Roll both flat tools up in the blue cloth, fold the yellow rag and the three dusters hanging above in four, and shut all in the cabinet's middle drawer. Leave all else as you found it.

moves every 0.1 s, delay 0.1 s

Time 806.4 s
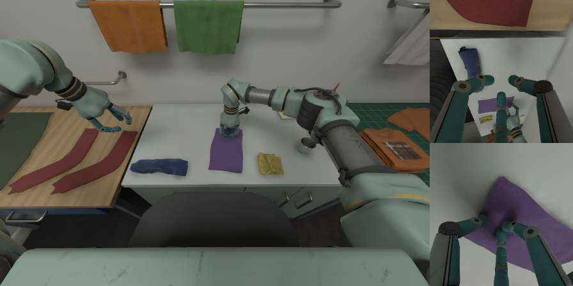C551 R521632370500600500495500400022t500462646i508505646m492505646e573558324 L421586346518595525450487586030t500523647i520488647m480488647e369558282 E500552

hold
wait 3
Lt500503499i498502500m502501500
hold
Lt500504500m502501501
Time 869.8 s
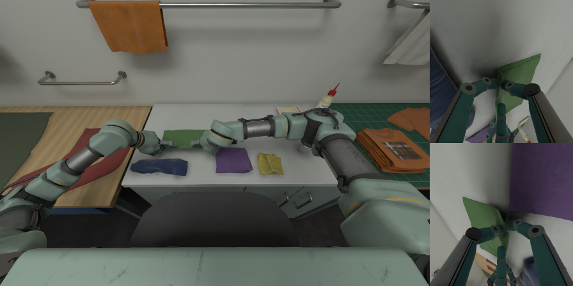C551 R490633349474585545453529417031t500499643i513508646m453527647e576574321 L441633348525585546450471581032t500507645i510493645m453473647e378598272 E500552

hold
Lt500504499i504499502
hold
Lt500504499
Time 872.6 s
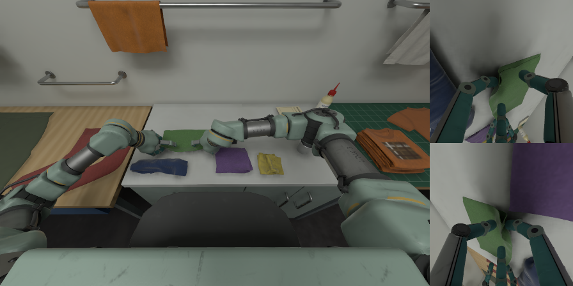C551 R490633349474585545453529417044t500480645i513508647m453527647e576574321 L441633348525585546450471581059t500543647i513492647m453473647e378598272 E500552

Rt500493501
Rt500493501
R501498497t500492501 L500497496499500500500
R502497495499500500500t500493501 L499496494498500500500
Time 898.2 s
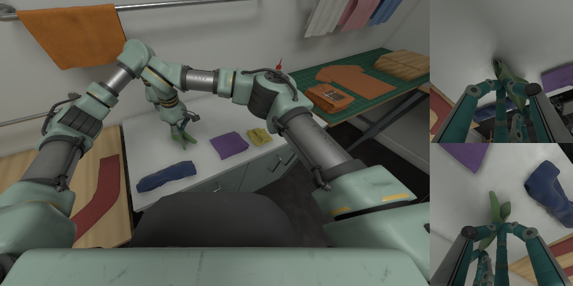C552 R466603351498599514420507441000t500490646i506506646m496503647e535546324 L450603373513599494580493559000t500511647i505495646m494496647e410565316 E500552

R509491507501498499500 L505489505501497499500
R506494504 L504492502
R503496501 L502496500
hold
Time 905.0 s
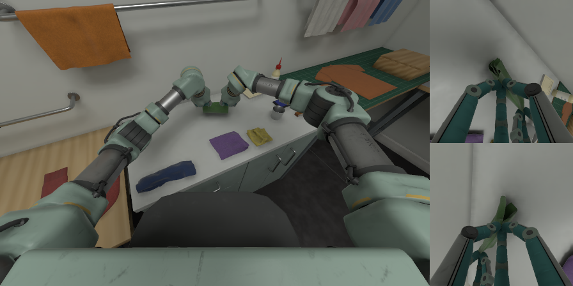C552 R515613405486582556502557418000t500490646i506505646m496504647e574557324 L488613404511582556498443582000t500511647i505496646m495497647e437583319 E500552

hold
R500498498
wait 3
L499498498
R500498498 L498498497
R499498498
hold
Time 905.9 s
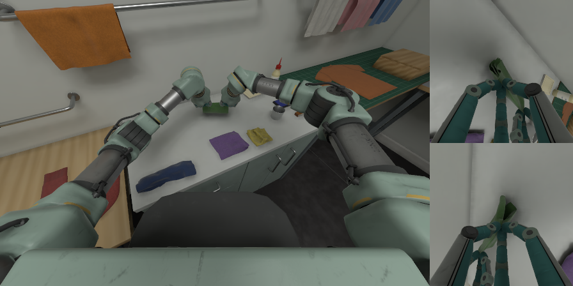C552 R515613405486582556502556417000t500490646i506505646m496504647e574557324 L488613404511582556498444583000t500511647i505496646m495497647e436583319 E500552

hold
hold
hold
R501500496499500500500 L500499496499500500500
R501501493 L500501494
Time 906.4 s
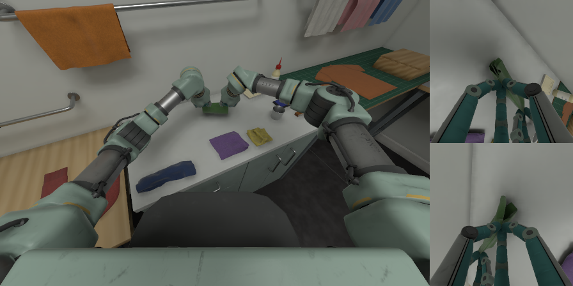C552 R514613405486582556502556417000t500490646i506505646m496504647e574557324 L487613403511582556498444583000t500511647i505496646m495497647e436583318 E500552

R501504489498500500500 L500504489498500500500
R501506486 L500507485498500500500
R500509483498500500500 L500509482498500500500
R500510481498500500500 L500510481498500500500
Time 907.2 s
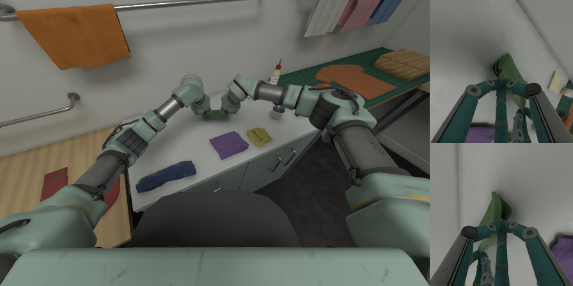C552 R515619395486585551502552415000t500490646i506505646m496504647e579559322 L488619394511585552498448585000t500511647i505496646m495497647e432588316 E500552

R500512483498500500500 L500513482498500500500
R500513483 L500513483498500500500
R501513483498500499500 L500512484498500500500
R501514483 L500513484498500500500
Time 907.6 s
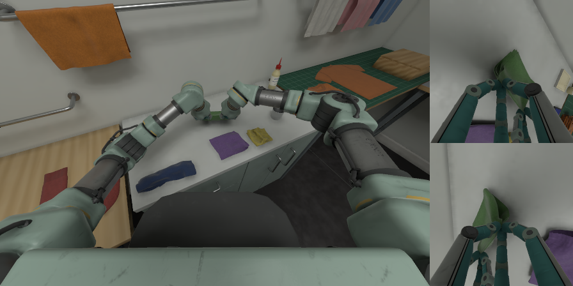C552 R515624390486586550502551414000t500490646i506505646m496504647e581561322 L488624389511586550498450586000t500511647i505496646m495497647e431592314 E500552

R500513483498500500500 L500513483498500500500
R500512483498500500500 L500512483498500500500
R500511483498500500500 L500511483498500500500
R501510484498500500500 L500510484498500500500
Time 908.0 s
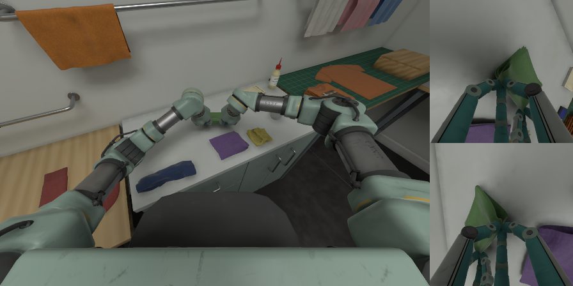C552 R515628385487587548502549413000t500490646i506505646m496504647e582564321 L488628384511587548498452587000t500511647i505496646m495497647e429595311 E500552

R501507487 L500507487
R501504491 L500505490
R500502494
L499500496
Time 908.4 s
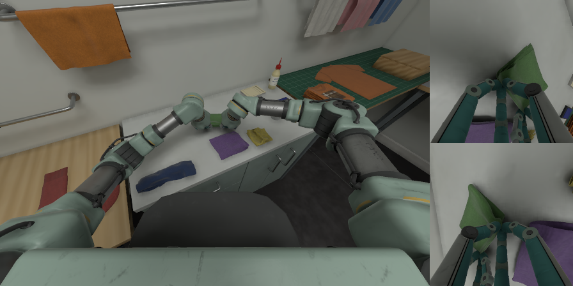C552 R515631382487587547502548412000t500490646i506505646m496504647e584565320 L488631381511587547498453588000t500511647i505496646m495497647e428597310 E500552

L499499498
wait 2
R500498498t500516491 L499498498i482512486
R501497497t500510494i487491491m513491489 L499497497t500488493i488508491m513508490
R501496497t500499498i500498497m499500496 L499496496t500499497i501501497m500500496
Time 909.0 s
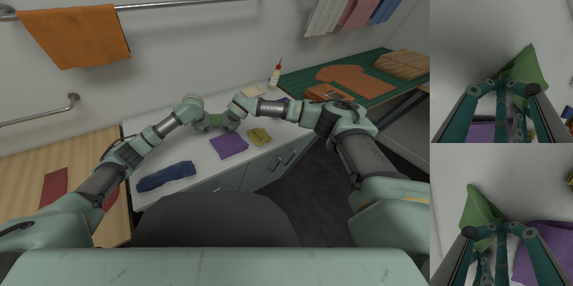C552 R515631381487587547502547412000t500490646i506505646m496503647e584565320 L488631380511587547498453588000t500511647i505495646m494497647e428597310 E500552

R501496496t500492500i509504500m489505499 L499496496t500507499i510496500m490494499
R501496496t500492500i511505501m488507500 L499496496t500508500i512495501m489494500
Rt500493501m490506502 Lt500508501i511495502m490494502
R500497497t500497501i504502501m495503501 L500497497t500503500i505498501m495498501e504502499
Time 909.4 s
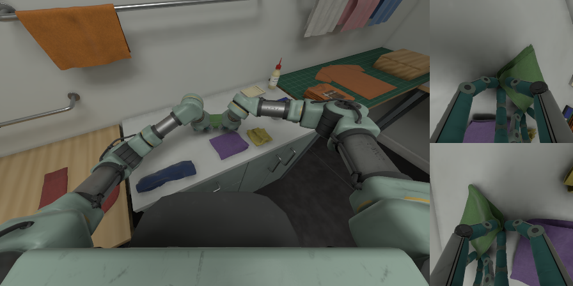C552 R516630381487587547502548412020t500481646i515509646m485509646e584565320 L487630380511587547498453588020t500519646i515491646m485491646e427597310 E500552

Lm499499501
Lt500499500
Rt500501500
hold
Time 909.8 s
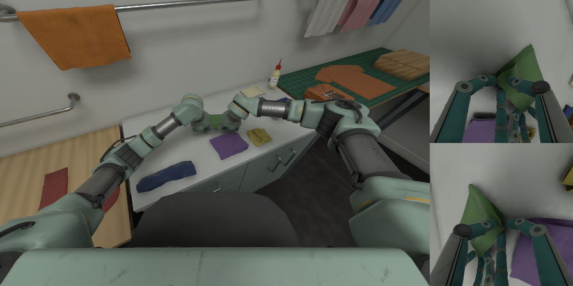C552 R514633380487587547501547412023t500481647i516510647m483510646e582567319 L485633380511587547499453588022t500519646i517491646m484490647e425600310 E500552

hold
R501496496499500500500 L499496496499500500500
R503493494498500500500 L498493493498500500500
R505487490497500500500 L495486490497500499500
R507481488496500500500 L492479488496500499500
R510473489495499501500 L490471490495500498500
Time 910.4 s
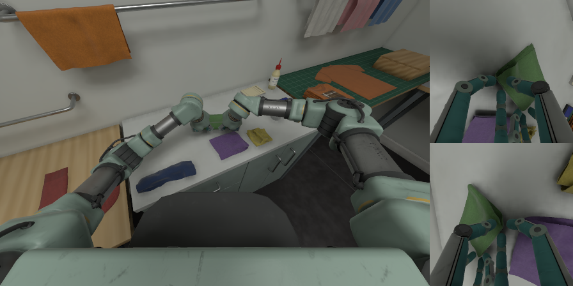C552 R515631378487588545501546411022t500481647i516510647m483510646e584565319 L485630378512588545498455589022t500519646i517491646m484490647e423599310 E500552

R513467493494499502500 L487464493494501498500
R514462496494499502500 L486460495494501497500
R513460498495500503500 L485458497495499496500
R508460498496504505500 L483459497496496494500
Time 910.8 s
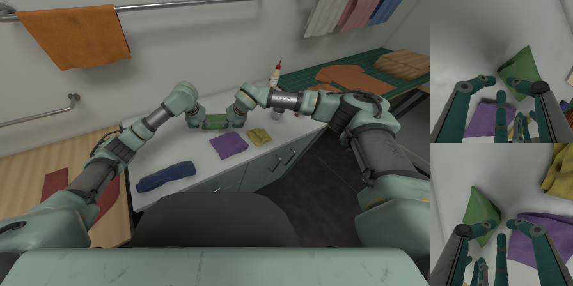C552 R519621376485591539501540408022t500481647i516510647m483510646e589558318 L481620376514591540498460592022t500519646i517491646m484490647e419591314 E500552

R505460498498509508500 L480460497498492492500e482481503
R501460497499513510500 L478461497499489491500
R500461497500515510500 L476462498500488490500
R499461497500516510500 L475462498500487490500
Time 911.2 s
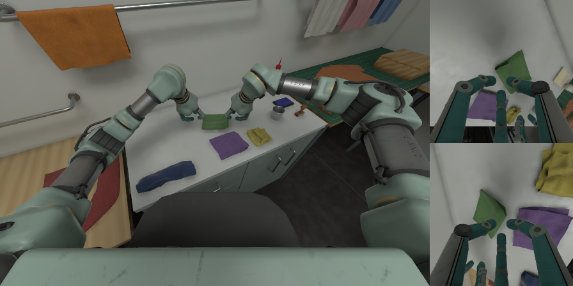C552 R522605376480590539490537408022t500481647i516510647m483510646e595551317 L476605375518590539486463592022t500519646i517491646m484490647e414582313 E500552

R498461497500516511500 L475463499500487490500
R498461496499516511500 L475463499499487490500
R498461496499516511500 L475463500499487490500
R497461496500515511500 L476462499499488490500
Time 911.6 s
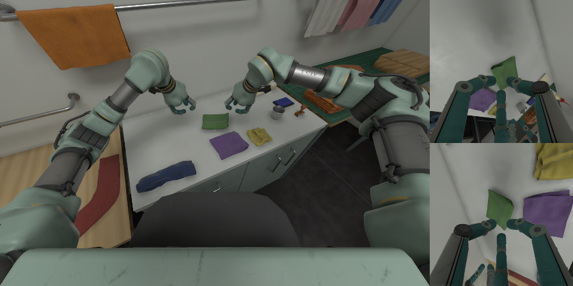C552 R522595376478588542472535411022t500481647i516510647m483510646e596547316 L470594375522588542470465589022t500519646i517491646m484490647e408577312 E500552

R497461497500515510500 L478461499500488490500e485483497
R497460497502511508500 L481461498502491492500
R496459497504507505500 L483460498504494495500
R496459496505504502500 L484460498505498498500
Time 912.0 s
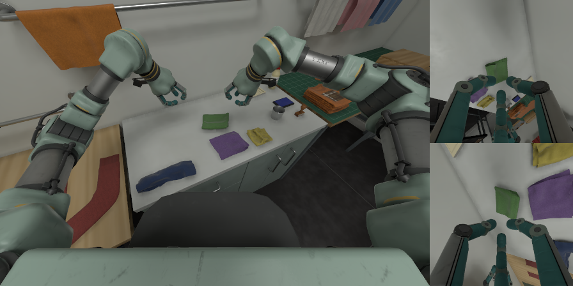C552 R521580375475585546453531417022t500481647i516510647m483510646e597542316 L462581375526585545454469584022t500519646i517491646m484490647e400569311 E500552

R496459496506502501500 L485459498506499499500
R495459496507501500500 L486459498507500500500
R495459496507500500500 L488458498507501500500
R495461496507500500500 L489459498507501500500
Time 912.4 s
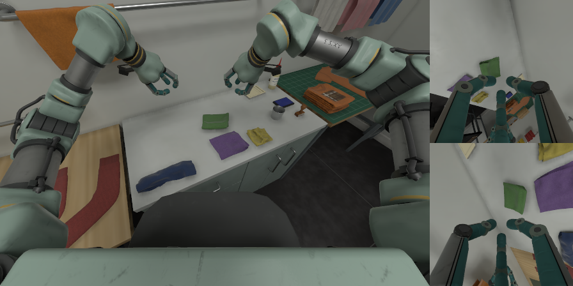C552 R519567374475581553450536421022t500481647i516510647m483510646e596535315 L457568375527581552453464581022t500519646i517491646m484490647e397562310 E500552

R495463496506501500500 L490461498506501500500e498483501
R495466497505501500500 L492465498506500500500
R496470497505501500500 L494470498505500500500
R497477498 L495477498504500500500
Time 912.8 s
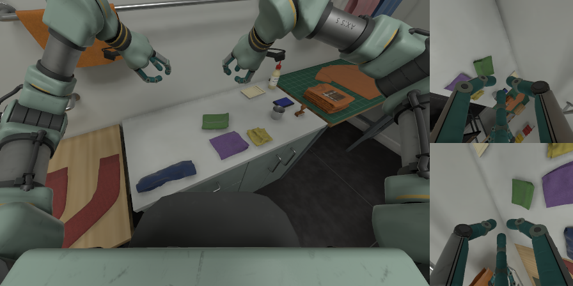C552 R518556374475578558450541424022t500481647i516510647m483510646e595528315 L454556375527578557454459578022t500519646i517491646m484490647e395556310 E500552

R498483498503500500500 L497483498
hold
L500494499
hold
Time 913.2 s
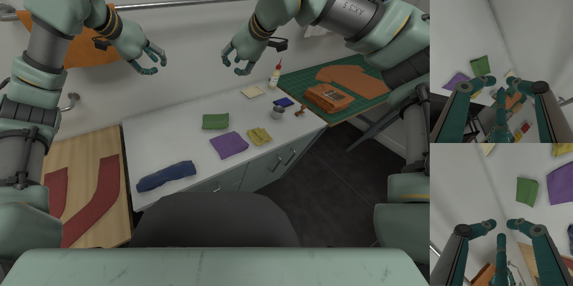C552 R517551374475576560450543425022t500481647i516510647m483510646e594526314 L452551375527576559454457577022t500519646i517491646m484490647e395554309 E500552

hold
R500498498
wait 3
L502499499
hold
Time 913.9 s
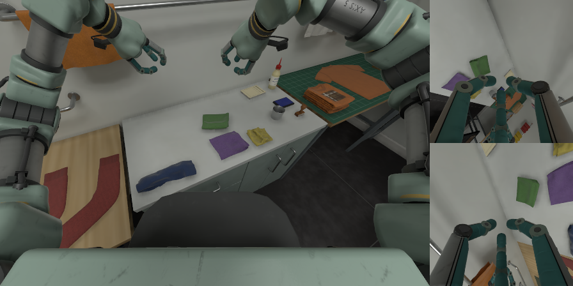C552 R517551373475576560450543425022t500481647i516510647m483510646e594526314 L452551375527576559454457577022t500519646i517491646m484490647e395553309 E500552

hold
hold
hold
L500498498 B500500504
B500501514
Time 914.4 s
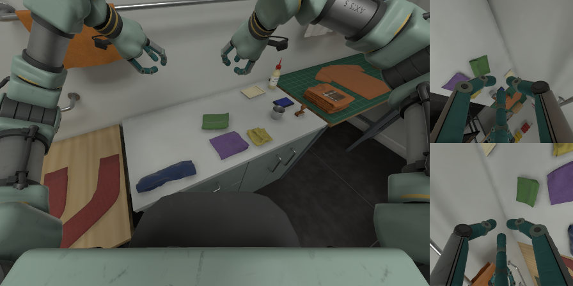C552 R517551373475576560450543425022t500481647i516510647m483510646e594526314 L453551375527576559454457577022t500519646i517491646m484490647e395553310 E500552

B500502529
R499499499 B500503544
B500503557
B500503566
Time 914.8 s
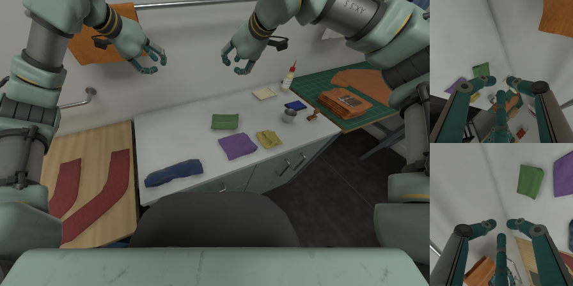C551 R508550375473576559452543423022t500481647i516510647m483510646e588525318 L444550374525576560451457576022t500519646i517491646m484490647e389553306 E500552

B500504572
B500504575
B500504574
B500504569
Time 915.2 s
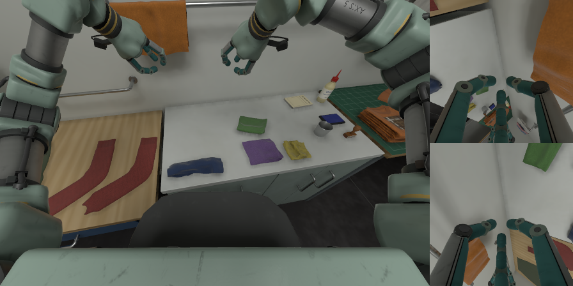C551 R512553372474576560452543424022t500481647i516510647m483510646e594528312 L448553372525576559451457576022t500519646i517491646m484490647e395556308 E500552

B500504560
B500503548
B500502535
B500501519
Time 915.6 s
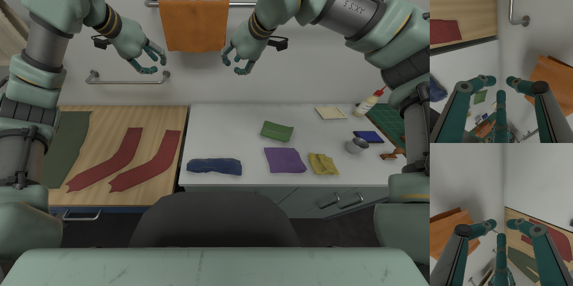C552 R514552374475576560451543425022t500481647i516510647m483510646e594527314 L450552374527576559453457577022t500519646i517491646m484490647e395555309 E500552

hold
hold
hold
hold
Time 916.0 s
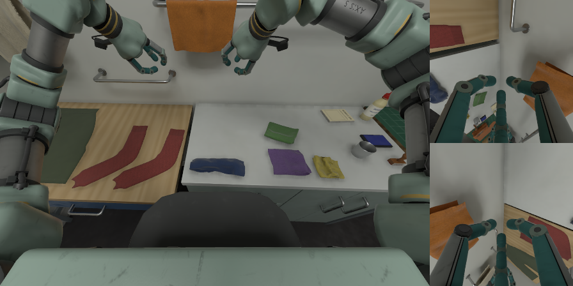C552 R517550373475576560450543425022t500481647i516510647m483510646e595525314 L453550374527576559453457577022t500519646i517491646m484490647e396553309 E500552

hold
hold
R500495499e499498501 L501495498e503498502
R501490499e499493501 L501489499e503493502
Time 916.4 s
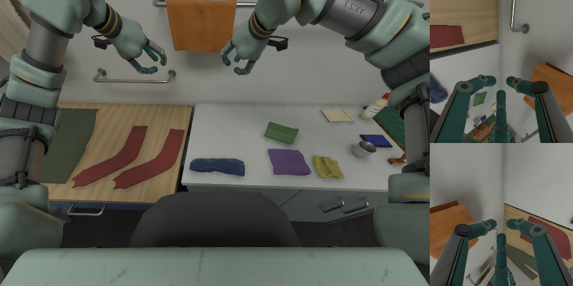C552 R517550373475576560450543425022t500481647i516510647m483510646e595525314 L453550374527576559453457577022t500519646i517491646m484490647e396553309 E500552

R501482499e499485501 L501481499e503485502
R501474498e499478501 L501474499e502477502
R501467498e498472501 L501467498e502471502
R501464498e498470501 L501465498e503468502
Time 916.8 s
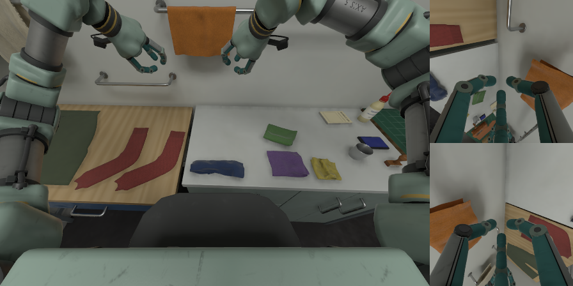C552 R516548375475576560450543425022t500481647i516510647m483510646e594523317 L452548376527576559453457577022t500519646i517491646m484490647e395550310 E500552

R500465498e498470501 L500465498e503469502
R500468499e498471501 L500467498e503471502
R500471499e498473501 L500470499e502474501
R501474499e499476501 L501473499e502476501
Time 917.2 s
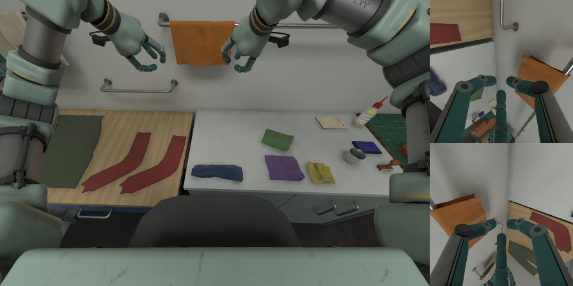C552 R517549373476576561449543426022t500481647i516510647m483510646e594526313 L453549375527576559454457578022t500519646i517491646m484490647e395553310 E500552

R501474499e499477501 L501473499e502476501
R501474498e499477501 L501474498e502477502
R501475498e499478502 L501474498e502478501
R501473498e499476502 L500474498e502477501
